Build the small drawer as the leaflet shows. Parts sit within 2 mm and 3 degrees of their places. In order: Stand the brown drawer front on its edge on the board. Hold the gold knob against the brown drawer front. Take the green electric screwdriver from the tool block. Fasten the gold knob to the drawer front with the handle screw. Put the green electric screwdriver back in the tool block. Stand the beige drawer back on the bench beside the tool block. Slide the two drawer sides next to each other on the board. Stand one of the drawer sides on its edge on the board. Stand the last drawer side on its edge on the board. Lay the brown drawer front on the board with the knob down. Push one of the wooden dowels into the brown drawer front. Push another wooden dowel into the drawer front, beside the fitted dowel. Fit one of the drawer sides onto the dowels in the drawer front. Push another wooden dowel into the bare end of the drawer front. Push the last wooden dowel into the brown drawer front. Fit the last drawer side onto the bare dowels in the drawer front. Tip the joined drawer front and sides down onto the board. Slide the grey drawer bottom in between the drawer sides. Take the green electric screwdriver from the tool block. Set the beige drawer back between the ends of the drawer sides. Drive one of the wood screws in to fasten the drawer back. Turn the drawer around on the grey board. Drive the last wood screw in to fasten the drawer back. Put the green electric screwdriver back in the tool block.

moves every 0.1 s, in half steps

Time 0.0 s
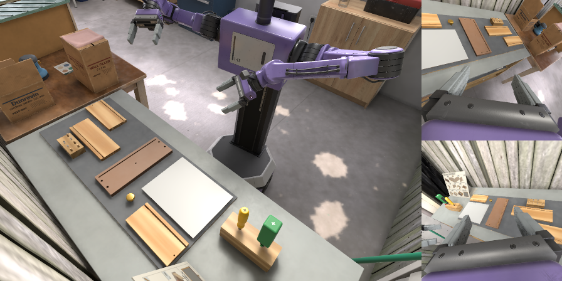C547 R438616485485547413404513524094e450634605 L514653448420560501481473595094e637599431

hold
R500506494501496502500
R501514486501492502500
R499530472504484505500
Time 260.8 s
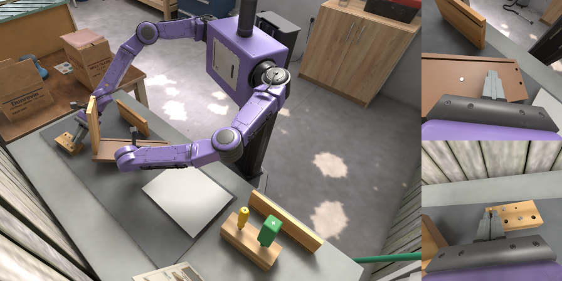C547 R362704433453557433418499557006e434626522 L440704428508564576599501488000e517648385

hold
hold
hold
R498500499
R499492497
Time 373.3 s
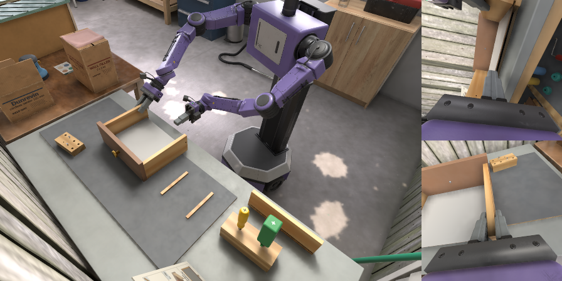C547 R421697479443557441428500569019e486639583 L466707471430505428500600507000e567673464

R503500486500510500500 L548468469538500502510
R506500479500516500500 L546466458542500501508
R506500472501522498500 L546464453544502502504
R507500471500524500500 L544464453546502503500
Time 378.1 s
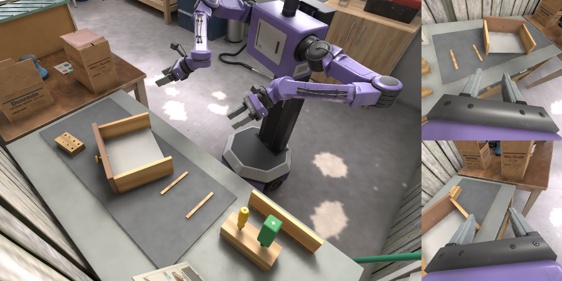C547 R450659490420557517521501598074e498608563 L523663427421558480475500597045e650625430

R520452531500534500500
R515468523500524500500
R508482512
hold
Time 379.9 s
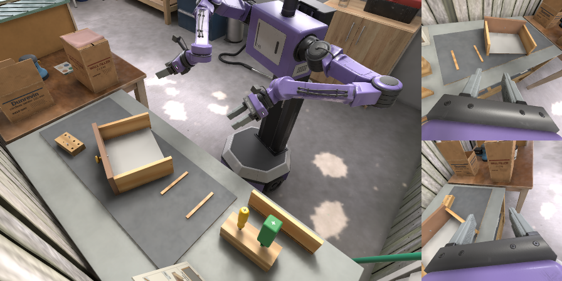C547 R452652492423557529536501593074e500604559 L523662426421557479474500597045e650625429

B533501531
R496504494 L496504494 B544502541
R497504492 B553502548
R501502494 B559503551
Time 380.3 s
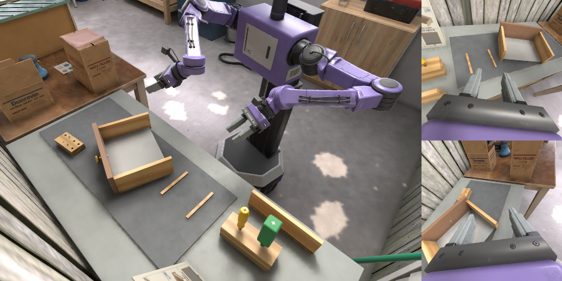C547 R443652464420557519524501597074e485604539 L522662406424557470463500593045e648625426

L501502498 B564504556
B567504559
B568504557
B566504556
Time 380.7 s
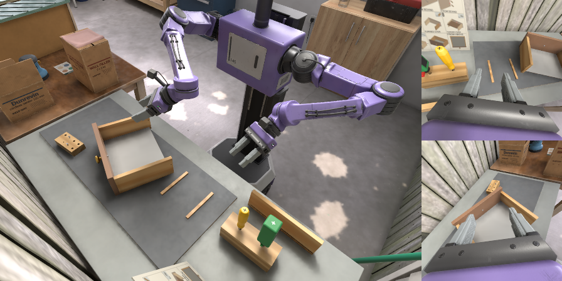C547 R438653422418557505507501600074e467604504 L526663379430558457448500585045e646625421

B563504554
B557503548
B550503541
B541502534
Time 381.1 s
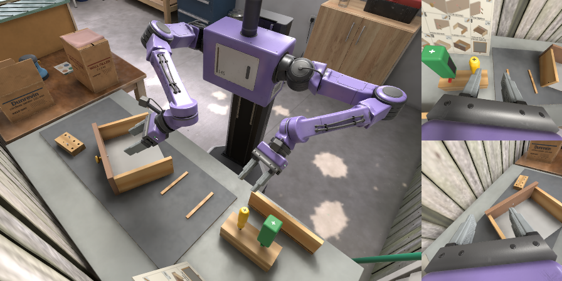C547 R439653386418557494493501600074e456604470 L532663357437558448436500577045e646625415

R501496504500500500500 L500496503 B531501525
R500496506 B519501514
R498496507 L497496505 B508501507
B501501507
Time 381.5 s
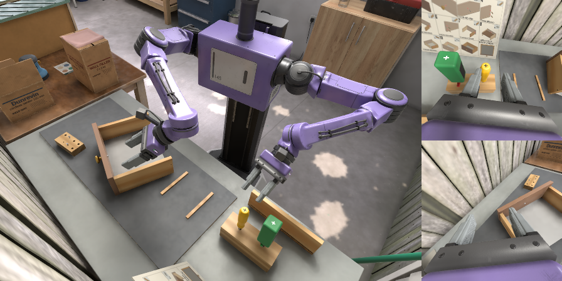C547 R440653377419557491489500599074e453604458 L534663350439558445433500574045e645625413

B499501516
B500501530
R505500496 L504502499 B500501541
L505502496 B500501550
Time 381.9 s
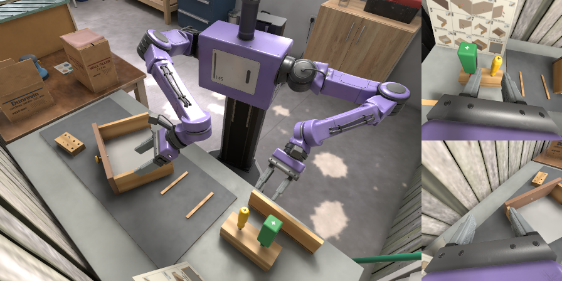C547 R449652370420557485482501598074e456604452 L545663351444558441428500569045e651625420

R504500499 B500501559
L502498503 B500501567
B500501572
L503500501 B500501576
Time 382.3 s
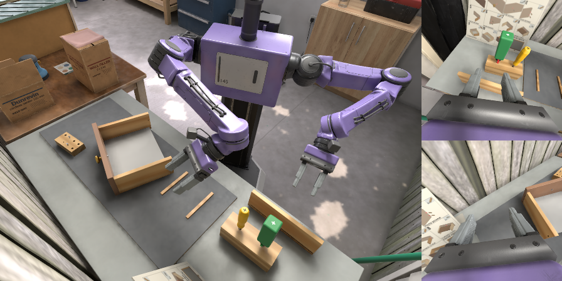C547 R481652353425557468461501592074e467604436 L578663355458558430414500552045e665625443

R502500499 B500501579
B499501580
B499501579
B499501576
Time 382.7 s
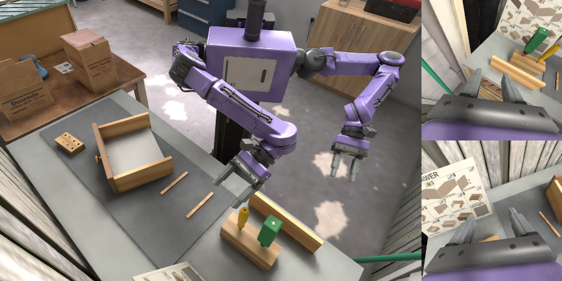C547 R517652342434557451440500580074e485604420 L612663367475558422405500530045e675625473

B500501572
B500501565
B499501557
R496500500 B499501548
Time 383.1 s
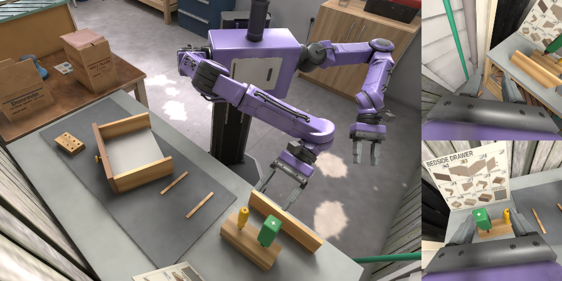C547 R547653340444557440427500568074e502604410 L635663382490558419401500512045e678625500

L496498500 B499501539
B500501528
R496500498 B499501516
L496500496
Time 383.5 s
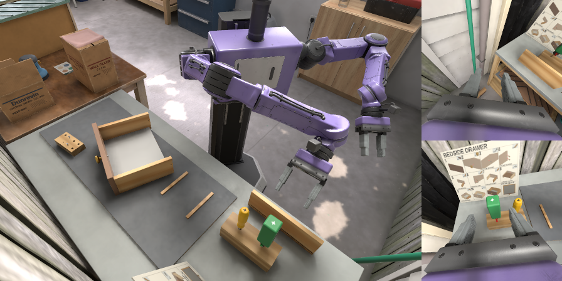C547 R559652341449557436422500562074e510604407 L643663389496558418400500505045e678625512

hold
hold
R498500500
R500500500
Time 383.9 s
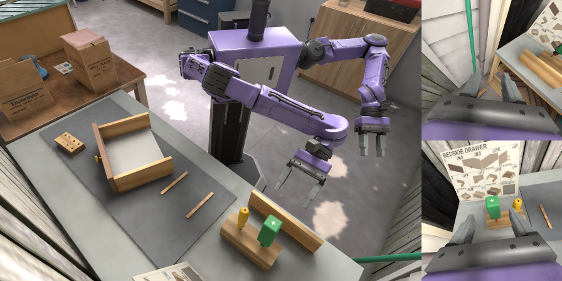C547 R558652341449557436422500562074e510604407 L643663389496558418400500505045e678625511

hold
hold
R494514496 B500500500
R487530489
R478552476498502502500
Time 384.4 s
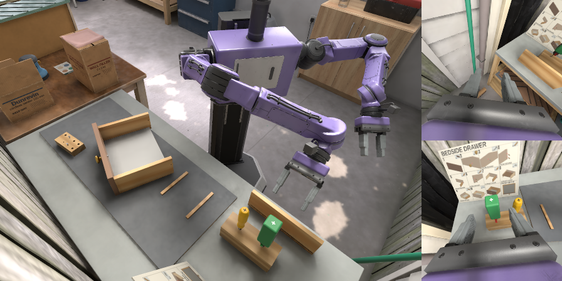C547 R557655341449557436422500562074e509605406 L643663389496558418400500505045e678625511

R468562466
R463562457
R461552453
R463544455
